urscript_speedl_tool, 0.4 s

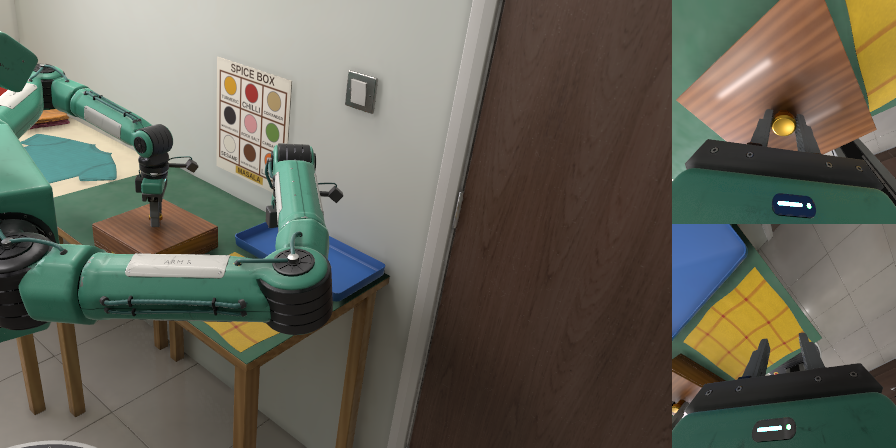R -41 637 1062, 0 100 -1, 35 -1 -94, 44. L -389 731 1352, 0 100 -1, 13 -1 -99, 33. Camera 814, 4 46 89, 100 -10 0

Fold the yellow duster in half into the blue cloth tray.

speedl(in_tool([0.001, 0.000, 0.057, 0.00, -0.01, 0.52]), a=5) # right
rq_move(154) # right
speedl(in_tool([0.005, 0.006, -0.058, 0.00, 0.00, 0.03]), a=5) # left
rq_move(153) # left
